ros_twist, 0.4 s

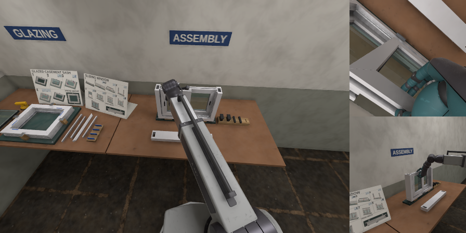R 760 235 298, 96 0 -26, -26 2 -96, 28, tips 14 24 121, 23 67 123, 7 68 123, -8 29 64, -17 31 56. Base. Head 5 48. Camera 33 179 873, 67 6 -74, 9 -100 0

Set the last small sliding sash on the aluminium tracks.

twist: {linear: {x: 0.000, y: 0.017, z: -0.006}, angular: {x: 0.00, y: 0.00, z: 0.00}}
gripper: {position: 0.013}
thumb: {thumb_x: 0.004, thumb_y: 0.000, thumb_z: 0.000}
index: {index_x: 0.000, index_y: 0.000, index_z: 0.000}
middle: {middle_x: 0.000, middle_y: 0.000, middle_z: 0.000}
ring: {ring_x: 0.000, ring_y: 0.000, ring_z: 0.000}
little: {little_x: 0.000, little_y: 0.000, little_z: 0.000}
cmd_vel: {linear: {x: 0.000, y: 0.000}, angular: {z: 0.000}}
head: {pan: 0.00, tilt: 0.00}
